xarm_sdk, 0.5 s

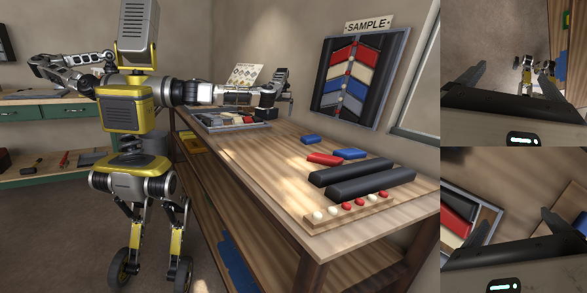R 396 -622 102, 12 -8 -99, -32 -95 4, 110. L 302 296 158, 0 0 -100, 0 -100 0, 110. Base. Camera -777 -447 364, 91 12 -39, 14 -99 3
right.set_servo_cartesian([395.9, -621.7, 102.1, 178.0, -7.9, -18.5])
right.set_gripper_position(847)
left.set_servo_cartesian([301.9, 295.9, 157.6, 179.9, 0.0, 0.0])
left.set_gripper_position(850)
base.move(0.0, 0.0, 0.0)

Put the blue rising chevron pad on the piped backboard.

right.set_servo_cartesian([301.7, -698.5, 100.1, 179.0, -3.5, -1.4])
left.set_servo_cartesian([301.9, 295.8, 157.6, 180.0, -0.1, 0.0])
